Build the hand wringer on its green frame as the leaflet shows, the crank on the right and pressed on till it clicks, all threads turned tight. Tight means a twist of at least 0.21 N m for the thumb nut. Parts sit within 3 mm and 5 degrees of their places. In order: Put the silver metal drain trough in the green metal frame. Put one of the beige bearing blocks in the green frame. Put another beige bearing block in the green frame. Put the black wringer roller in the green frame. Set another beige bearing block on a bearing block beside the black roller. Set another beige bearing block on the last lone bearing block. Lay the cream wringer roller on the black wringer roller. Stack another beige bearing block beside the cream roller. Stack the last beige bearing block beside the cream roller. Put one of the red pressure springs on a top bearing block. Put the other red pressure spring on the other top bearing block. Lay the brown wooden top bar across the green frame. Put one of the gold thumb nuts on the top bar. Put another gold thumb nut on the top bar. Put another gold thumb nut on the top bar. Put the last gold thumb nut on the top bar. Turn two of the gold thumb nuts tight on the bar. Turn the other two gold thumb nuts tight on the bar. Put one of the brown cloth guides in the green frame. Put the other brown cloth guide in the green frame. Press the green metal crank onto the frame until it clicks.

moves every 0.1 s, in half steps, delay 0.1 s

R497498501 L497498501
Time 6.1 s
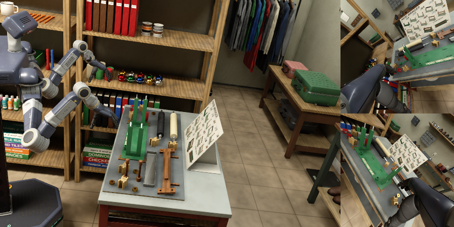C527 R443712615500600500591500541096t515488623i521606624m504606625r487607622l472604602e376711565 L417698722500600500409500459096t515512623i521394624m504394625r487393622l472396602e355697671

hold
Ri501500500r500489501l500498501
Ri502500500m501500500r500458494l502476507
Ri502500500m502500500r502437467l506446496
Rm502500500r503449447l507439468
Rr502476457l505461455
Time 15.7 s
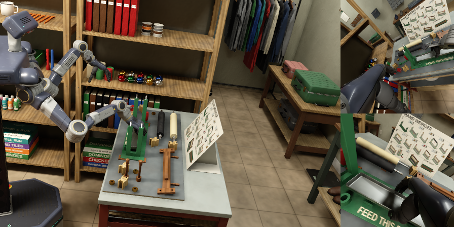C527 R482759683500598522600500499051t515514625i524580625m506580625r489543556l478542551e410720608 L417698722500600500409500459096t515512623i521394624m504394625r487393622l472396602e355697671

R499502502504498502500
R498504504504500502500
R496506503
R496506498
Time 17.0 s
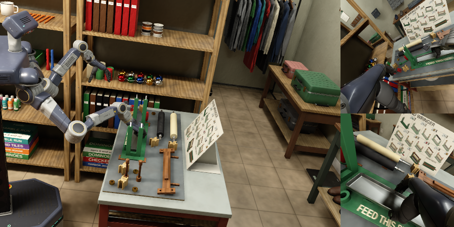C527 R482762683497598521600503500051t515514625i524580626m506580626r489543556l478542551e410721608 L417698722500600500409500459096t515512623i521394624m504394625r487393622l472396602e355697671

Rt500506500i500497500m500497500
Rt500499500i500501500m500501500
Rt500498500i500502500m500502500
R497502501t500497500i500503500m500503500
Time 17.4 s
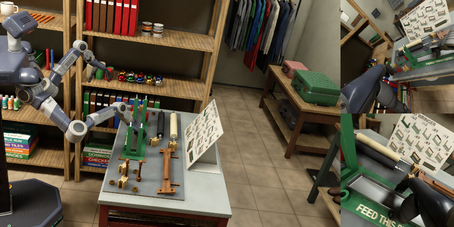C527 R482763683497598520600503500055t516512625i524582626m506581626r489543556l478542551e410721609 L417698722500600500409500459096t515512623i521394624m504394625r487393622l472396602e355698671

Rt500496500i500504500m500504500
Rt499494500i500506500m500506500r500498504l501499504
Ri500504500r500499504l500499503
Rr500498507l501498506
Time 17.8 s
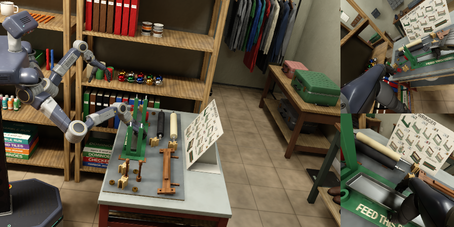C527 R482763683497598520600503500066t515506625i524587626m506587626r490542559l478541554e410721609 L417698722500600500409500459096t515512623i521394624m504394625r487393622l472396602e355697671

Rl500500503
R497494501t500501500r500500504l500500503
R497478496t500501500r500500502l500500502
R499460493r500500502
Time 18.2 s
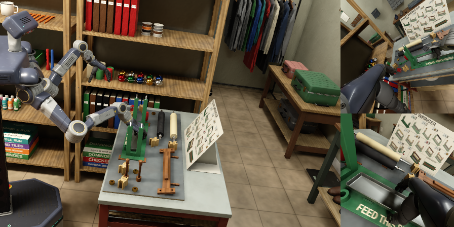C527 R482760682498598520600502500067t515506625i524587626m506588626r490541564l478540558e410720608 L417698722500600500409500459096t515512623i521394624m504394625r487393622l472396602e355697671

R500444491e513472493
R497432492r500500502l501500501e515464492
R497414496e519458498
R498400499e522452505
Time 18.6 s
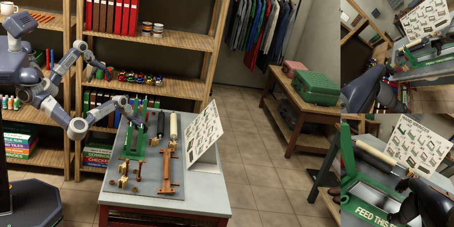C527 R483746680498598520600502500066t515506625i524587626m506588626r490541566l478540559e413713606 L417698722500600500409500459096t515512623i521394624m504394625r487393622l472396602e355697671

R496392503l500499501e524442505
R496388503
R497388501
R497392501
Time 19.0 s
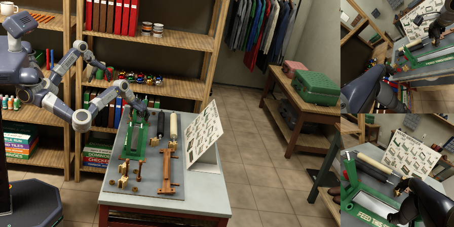C527 R482722681498598520600502500066t515506625i524587626m506588626r490541566l478539560e418701608 L417698722500600500409500459096t515512623i521394624m504394625r487393622l472396602e355697671

R497406501
R497424501e510452512
R497444501e508458511
R499460502
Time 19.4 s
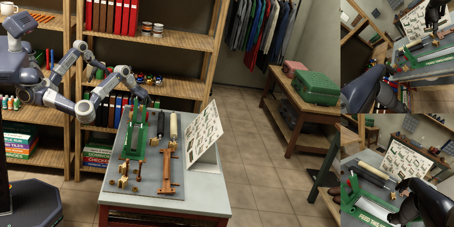C527 R482705681498598520600503500066t515506625i524587626m506588626r490541566l478539560e420690610 L417698722500600500409500459096t515512623i521394624m504394625r487393622l472396602e355697671

R497480501
R497494501
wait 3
Rt500498500i499503500r500499501
Rt500492500i499509500m500505500r500496511l501499504
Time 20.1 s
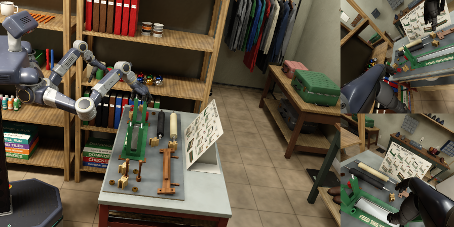C527 R483703681498598520600503500068t515506625i523589626m506588626r490540567l478539560e420689611 L417698722500600500409500459096t515512623i521394624m504394625r487393622l472396602e355697671

Rt500486500i498513500m499512500r499511540l501500525
Rt500484498i498512499m498516499r497542553l497524546
Ri498509498m498513499r498567540l493555541
Rr499549517l493560518
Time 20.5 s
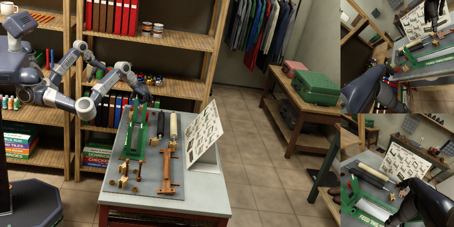C527 R483703681498598520600503500096t515489623i521604625m504605625r487589624l474576611e420689611 L417698722500600500409500459096t515512623i521394624m504394625r487393622l472396602e355697671

Rr500529500l496538498
Rr500511498l500514495
Rl500508496
R496498498t500508501i500494501m500496500r500499499l500497501
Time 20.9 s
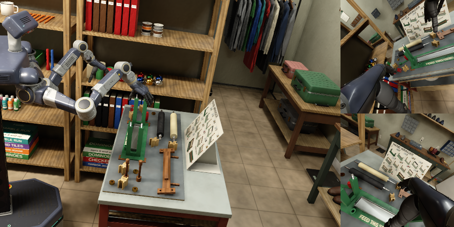C527 R483703681498598520600503500096t515488623i521606624m504606625r487606622l473600605e420689611 L417698722500600500409500459096t515512623i521394624m504394625r487393622l472396602e355697671

R496500482497502501500t500517501i500484501m500487500r500489500l500490504
R494504459497504501500t500517501i500485501m500487500r500489500l500492504
R492506431496508498500t500514500i500488500m500487500r500489500l500493503
R492510409494510499500t500514500i500488500m500488500r500489500l500491501
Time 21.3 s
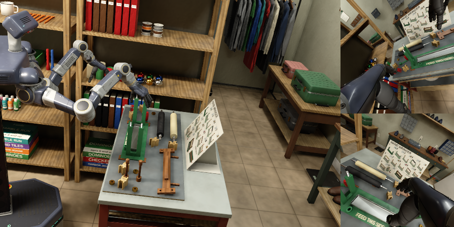C527 R482704669499598518600502495066t515508624i521587625m504590625r487593622l472591609e418691605 L417698722500600500409500459096t515512623i521394624m504394625r487393622l472396602e355697671

R491512393493512501500t500507500i500488500m500488500r500489500l500487501e470510431
R490512383493514501500t500506500i500495500m500488500r500489500
R490512378493514501500t500503500i500495500m500495500r500490500
R490512378493514501500m500496500r500495500
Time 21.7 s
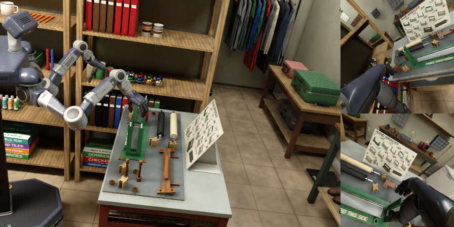C527 R481707645500599514599502486049t515515624i521579625m504578625r487580622l472579609e410694589 L417698722500600500409500459096t515512623i521394624m504394625r487393622l472396602e355697671

R491512379493514501500t500501500i500498500m500499500r500496500e454516441
R491514379491514500500t501508499i500495499m500497499e452510444
R490514378491514500500t500502500i500498500m500499500e450508448
R490512378493514501500t500509499i500495500m500498500
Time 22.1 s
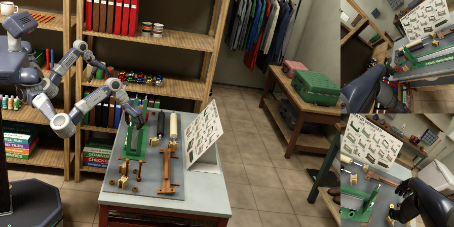C527 R479711614501600507597501474040t515520624i521574625m504576625r487577622l472579609e399697577 L417698722500600500409500459096t515512623i521394624m504394625r487393622l472396602e355697671

R491516379493514501500t500497501i500503501m500500501
R492522382493514501500i500503500
R491538388493512501500e456516471
R492560400493510501500t500498500
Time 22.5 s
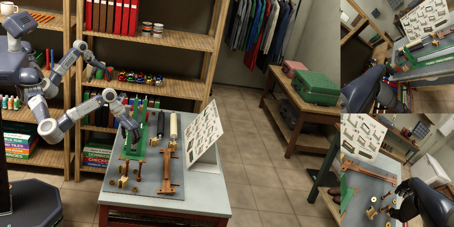C527 R478716591500600503594501465043t515518625i521576625m504576625r487577622l472579609e389701569 L417698722500600500409500459096t515512623i521394624m504394625r487393622l472396602e355697671

R494586423495508502500
R494602450496506500500
R496600473498504499500e471550504
R496590491
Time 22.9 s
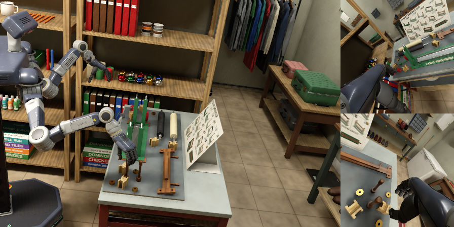C527 R477738578499600501592501461044t515518624i521576625m504576625r487577622l472579609e381712568 L417698722500600500409500459096t515512623i521394624m504394625r487393622l472396602e355697671

R496566500
R496544503
R497522501
hold
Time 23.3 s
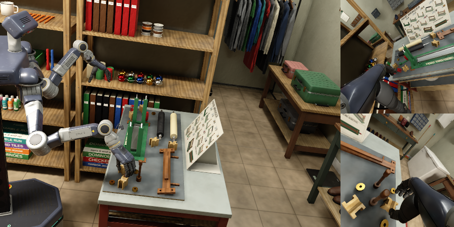C527 R477749578500600500592500461044t515518624i521576625m504576625r487577622l472579609e378718570 L417698722500600500409500459096t515512623i521394624m504394625r487393622l472396602e355697671

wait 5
Rt500499500i500501500m500501500
Rt500494501i501508502m500504501r500496498l500499500
Rt500484501i501515502m501514501r501478488l502486498
Rt500476500i502523500m502523501r502465468l506467484
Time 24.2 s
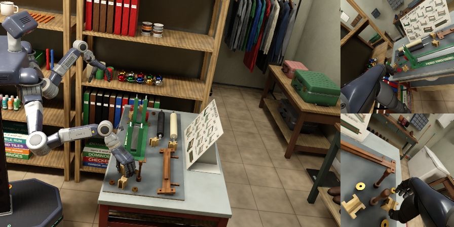C527 R477749578500600500592500461057t515511625i521585627m504581626r488569618l473575609e378718570 L417698722500600500409500459096t515512623i521394624m504394625r487393622l472396602e355697671

Rt500480498i502521497m502524499r502470452l507462462
Rt500485497m501517498r502486461l504476457
Rr501498477
Rl500501487
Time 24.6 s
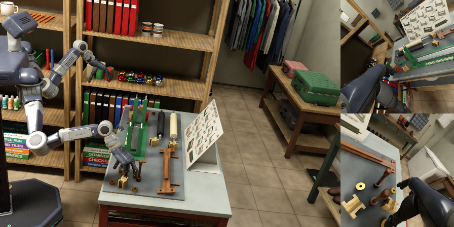C527 R477749578500600500592500461096t515489623i523603625m506606625r490539570l479538565e378718570 L417698722500600500409500459096t515512623i521394624m504394625r487393622l472396602e355697671

Rr500501497
Rl500501497
R497490501t500511501i501495500m500492500
R497468501t500517501i501490500m500487500
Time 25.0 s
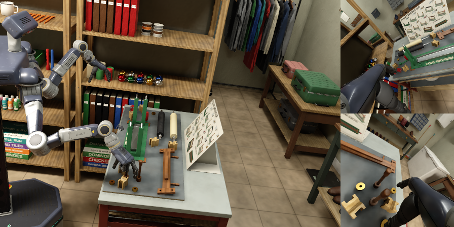C527 R477748578500600500592500461096t515490623i523601626m506605625r490540566l478539560e378718570 L417698722500600500409500459096t515512623i521394624m504394625r487393622l472396602e355697671

R498442504t500516501m500487500
R499414506t500506500i500495498m500489500e521454488
R498398517t500503500m500495500e528440489
R499390538500496500500i500496500m500496500e537438498
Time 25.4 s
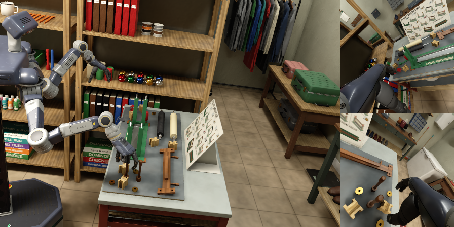C527 R477731579500600500592500461072t515504624i524592625m506590625r490540566l478539560e382709568 L417698722500600500409500459096t515512623i521394624m504394625r487393622l472396602e355697671

R500396563499492502500t500506500i500498500m500499500r500500499e546438507
R502416590501490503500t500501500i500497500m500499500
R502440611501488503500
R504462621501488503500
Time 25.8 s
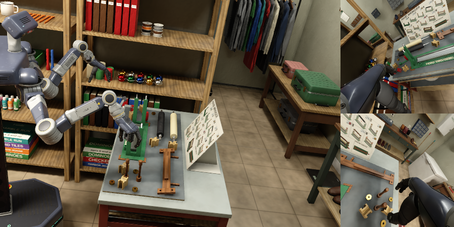C527 R478712601498600500595502469067t515507624i524588625m506588625r490540566l478539560e393698571 L417698722500600500409500459096t515512623i521394624m504394625r487393622l472396602e355697671

R504474625501488503500e554474543
R504480625501486503500e553472547
R504480625499486502500
R503482627501486503500
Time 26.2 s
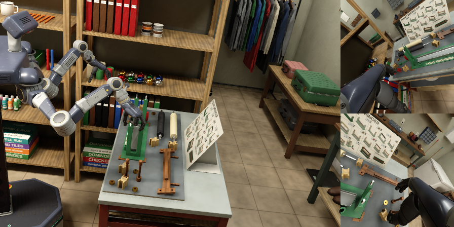C527 R479708626496600500597503478067t515506624i524588625m506588625r490540566l478539560e406692583 L417698722500600500409500459096t515512623i521394624m504394625r487393622l472396602e355698671

R503480627502486501500
R503480627502486501500e547474575
R504482625501488503500e544470582
R503486627499488502500e539474587
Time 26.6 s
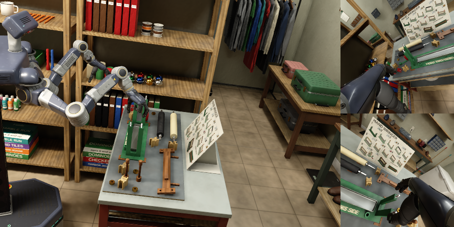C527 R481704654494600500599506488067t515506624i524588625m506588625r490540566l478539560e417686600 L417698722500600500409500459096t515512623i521394624m504394625r487393622l472396602e355697671

R503500623500486500500e531484585
R503524609502488501500e522500576
R502554590502490501500
R500586563500492500500
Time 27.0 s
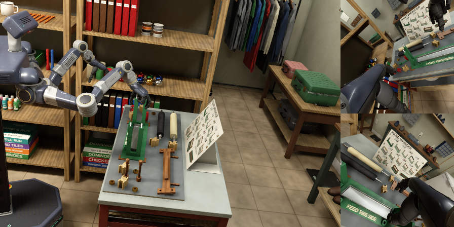C527 R482710679493600500600507497067t515506624i524588625m506588625r490540566l478539560e422686616 L417698722500600500409500459096t515512623i521394624m504394625r487393622l472396602e355698671

R500608536
R499620515e492564498
R497616505e488560492
R496602500e487554491
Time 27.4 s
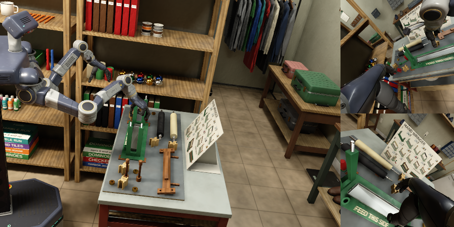C527 R482736683493600499600507499067t515506624i524588625m506588625r490540566l478539560e420700617 L417698722500600500409500459096t515512623i521394624m504394625r487393622l472396602e355697671

R496584500e487544494
R497560501e492528498
R497536501e495518502
R498514499
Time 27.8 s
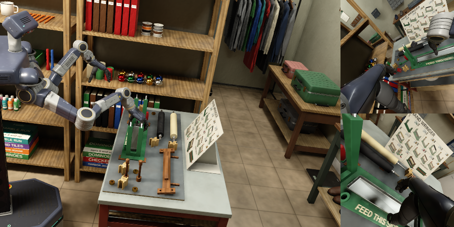C527 R482750683493600499600507499067t515506624i524588625m506588625r490540566l478539560e418707617 L417698722500600500409500459096t515512623i521394624m504394625r487393622l472396602e355697671

hold
R497498501
hold
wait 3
R496512498
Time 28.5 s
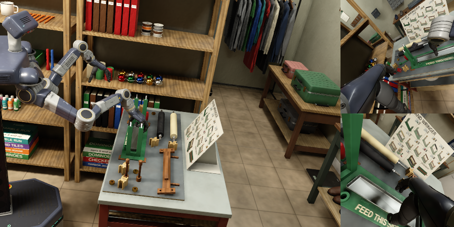C527 R482751683493600499600507499067t515506624i524588625m506588625r490540566l478539560e418707617 L417698722500600500409500459096t515512623i521394624m504394625r487393622l472396602e355697671

R497530496500498500500
R497540496
R498542499
R497536501
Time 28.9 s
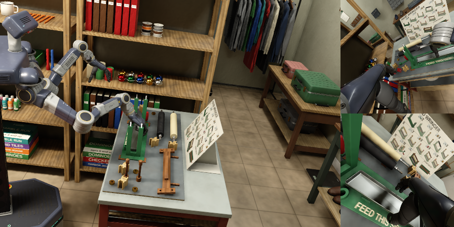C527 R482759683493600499600507500067t515506624i524588625m506588625r490540566l478539560e417711616 L417698722500600500409500459096t515512623i521394624m504394625r487393622l472396602e355697671

R496528503
R497512501
R497502501
hold
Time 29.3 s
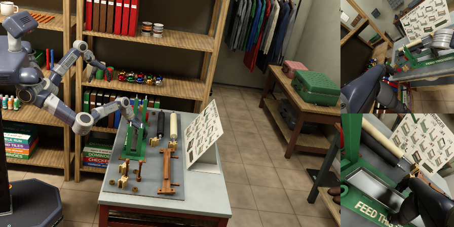C527 R482763683493600499600507499067t515506624i524588625m506588625r490540566l478539560e416713617 L417698722500600500409500459096t515512623i521394624m504394625r487393622l472396602e355697671

Rt500505500i500495500m500496500
Rt500513500i500487500m500488500
Ri500487500m500488500
Rt500510500i500490500m500488500
Rt500507500i499498500m500499500l500500499
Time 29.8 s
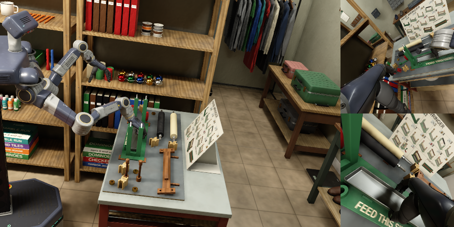C527 R482763683493600499600507499052t515512625i524580626m506579626r490540566l478539560e416713617 L417698722500600500409500459096t515512623i521394624m504394625r487393622l472396602e355697671

R496498500t501516498i499494499m500496498r500500497l501500497
R496496500t501525495i499490498m500493497
R497478501t501523496m500491498r500500497
R497458501t502524495i499486498m500488497r500500497l501500498e508478497
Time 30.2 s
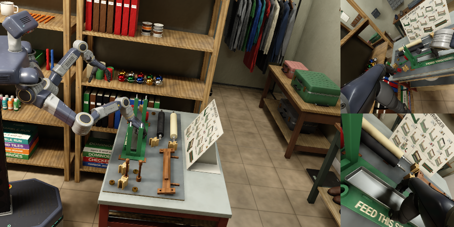C527 R482760683493600499600507500051t515515624i524581625m506581625r490540563l479539557e416713617 L417698722500600500409500459096t515512623i521394624m504394625r487393622l472396602e355697671

R497448501l501500498e511470496
R497446501501500498500r500500497l500500498
R496462503501500494500m500488498r500500497l500500498
R496488503501500489500
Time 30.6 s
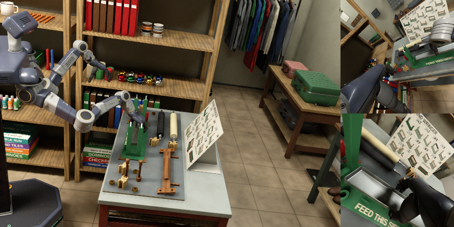C527 R482752683495600500600505499051t515515624i524580625m506581625r490540560l479539554e418708615 L417698722500600500409500459096t515512623i521394624m504394625r487393622l472396602e355697671

R496512503500500491500r500501498l500501498
R497528501500500496500
R496532503
R497528501501500498500r499501498l500501498
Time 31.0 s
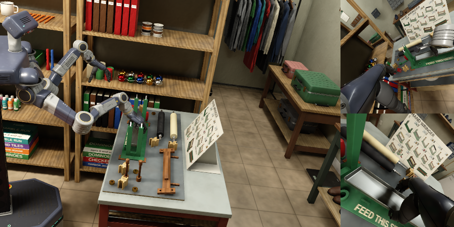C527 R482758683500600500600500500051t515515624i524580625m506580625r491541558l479540552e416712615 L417698722500600500409500459096t515512623i521394624m504394625r487393622l472396602e355697671

R497514501
R497502501
Rr500502499l500501500
hold
hold
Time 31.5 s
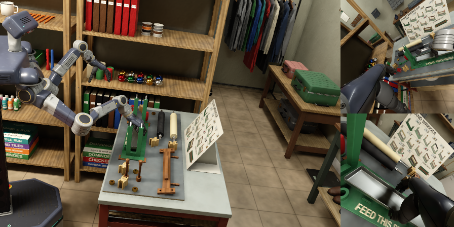C527 R482759683500600500600500500051t515515624i524580625m506580625r490543556l478542551e416713615 L417698722500600500409500459096t515512623i521394624m504394625r487393622l472396602e355697671

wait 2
R497498501
R497500501501500503500
R499502502503498504500
R499502502503498504500
R500502500504500502500
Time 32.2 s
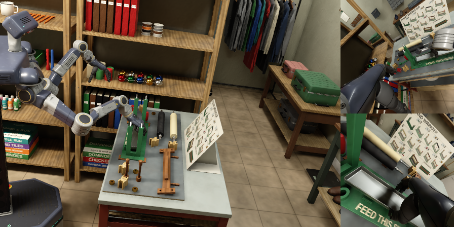C527 R482760684498600502600502500051t515515624i524580625m506580625r490543556l478542551e416713615 L417698722500600500409500459096t515512623i521394624m504394625r487393622l472396602e355697671

R499502502504500502500
R497504501
R497506501
R496506498
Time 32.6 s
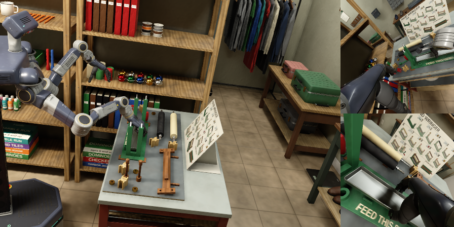C527 R482761684497600503600503501051t515515624i524580625m506580625r490543556l478542551e415714615 L417698722500600500409500459096t515512623i521394624m504394625r487393622l472396602e355697671

R496502494
R498500495500500500500
hold
hold
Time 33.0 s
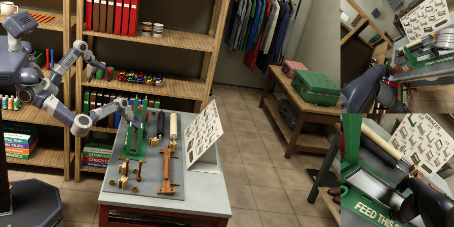C527 R482763683496600503600504501051t515515624i524580625m506580625r490543556l478542551e415715614 L417698722500600500409500459096t515512623i521394624m504394625r487393622l472396602e355697671

hold
R497500501497500501500
R497502501496500500500
R496504503496500500500
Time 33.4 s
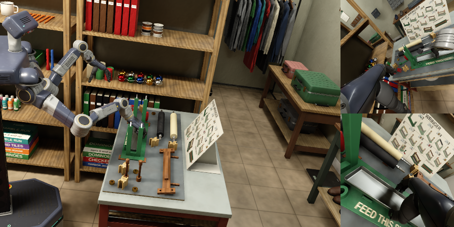C527 R482763683496600502600504501051t515515624i524580625m506580625r490543556l478542551e415715615 L417698722500600500409500459096t515512623i521394624m504394625r487393622l472396602e355697671

R496504503496500500500t502518497i499489499m499491498
R497502501t501506500i500496500m500497500
Rt500499500i500501500m500501500
Rt500498500i500502500m500502500
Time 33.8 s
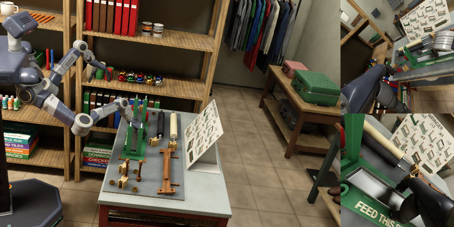C527 R482764683496600500600504501053t516513625i524581625m506581626r490543556l478542551e415715616 L417698722500600500409500459096t515512623i521394624m504394625r487393622l472396602e355697671

Rt500498500i500504500m500504500
Rt500497500i500504500m500504500
Rt500493500i500505500m500505500r500498504l501498503
Rt499495500m500503500l500499503
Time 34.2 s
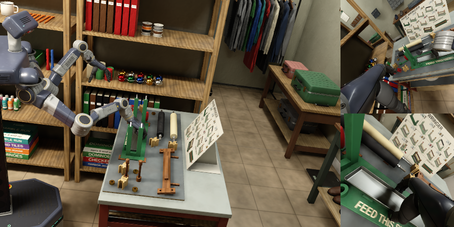C527 R482764683496600500600504501060t516511625i524585625m506585625r490543556l478542551e415714616 L417698722500600500409500459096t515512623i521394624m504394625r487393622l472396602e355697671

Rr500498507l500499504
Rr500500504l500499502
R497494501r500500502l501498504
R497478501r500500502e508484502
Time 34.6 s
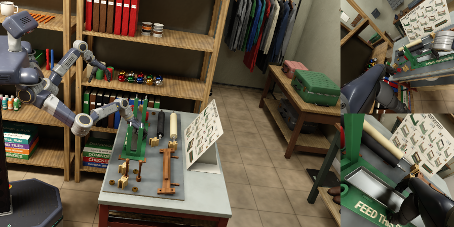C527 R482764683496600500600504500066t515506625i524588625m506587625r490541562l478540556e415714616 L417698722500600500409500459096t515512623i521394624m504394625r487393622l472396602e355697671

R499460502
R499444502r500500502l500500502
R499430502r500500502
R497414501
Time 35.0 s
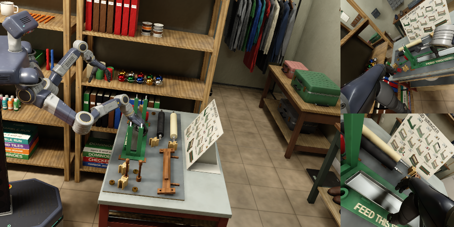C527 R483752683496600500600504500067t515506625i524588625m506587625r490541565l479539559e417709615 L417698722500600500409500459096t515512623i521394624m504394625r487393622l472396602e355697671

R497400501r500499501e517448506
R497392501e518440509
R497388501e516440513
R496388503e512442515
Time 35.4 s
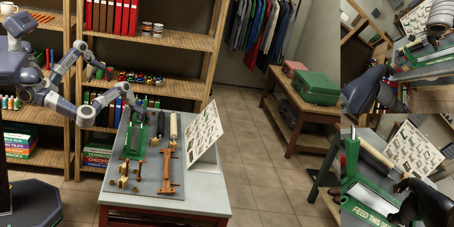C527 R483729683496600500600504500067t515506625i524588625m506587625r490540566l478539559e421697616 L417698722500600500409500459096t515512623i521394624m504394625r487393622l472396602e355698671

R496392503e511438519
R497406501
R497422501
R497442501
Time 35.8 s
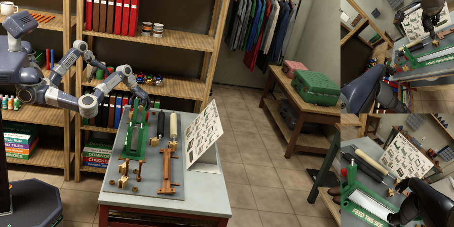C527 R483710683496600500600504500067t515506625i524588625m506587625r490540566l478539559e422685619 L417698722500600500409500459096t515512623i521394624m504394625r487393622l472396602e355697671

R497462501
R497480501
hold
hold
